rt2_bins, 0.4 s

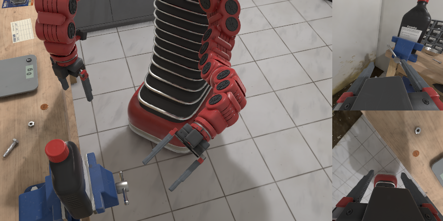R 685 15 947, 0 0 -100, 0 -100 0, 80. L 799 363 951, 94 -28 -20, -22 -93 28, 80. Camera 1101 550 1686, -52 -29 -80, -49 87 0

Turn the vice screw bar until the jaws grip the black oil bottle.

1 128 128 128 128 128 128 0 128 128 128 128 128 128 0
